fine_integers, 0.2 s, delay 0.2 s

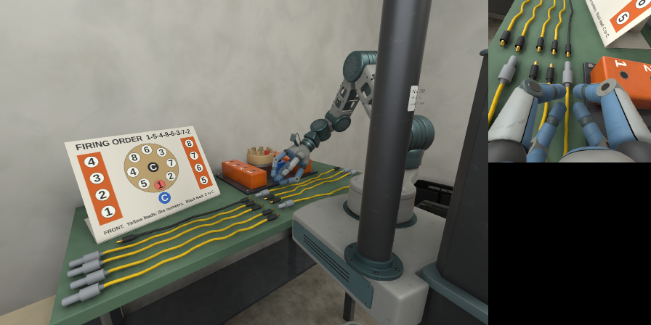R 425 72 59, -5 78 -63, 89 -25 -38, 22, tips 0 -20 158, 20 0 157, 0 20 158, -20 0 157. Base. Camera -284 475 355, 90 -33 -27, -36 -93 -5
42454,7230,5948,-19531,-12245,-5261,2171,0,-2028,15777,2046,0,15749,0,2042,15766,-2045,0,15748,0,0,0

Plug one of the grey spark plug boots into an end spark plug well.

42526,7748,5557,-19865,-11872,-4173,2565,0,-2228,15777,2246,0,15749,0,2242,15766,-2245,0,15748,1,0,-1
